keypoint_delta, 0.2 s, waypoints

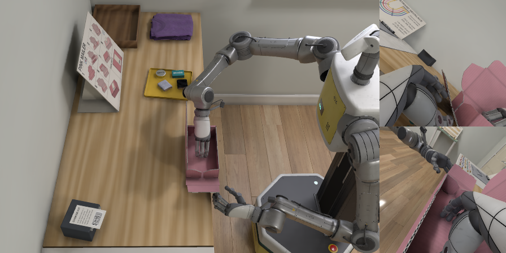R 104 1493 1158, -1 100 -1, -3 -1 -100, 75, tips 11 6 134, 25 96 135, 6 97 135, -12 96 132. L 174 1484 930, -51 9 86, 85 18 49, 34, tips 14 -26 134, 25 -76 136, 6 -76 135, -11 -77 131. Base. Camera 2292, 2 76 65, 100 -3 0

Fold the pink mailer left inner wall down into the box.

R499510500502499498503500507t501504501i500501500m499503501r500500500 L487480501514535497507508507t500500500i501499500m500500500r500500500 B500500500
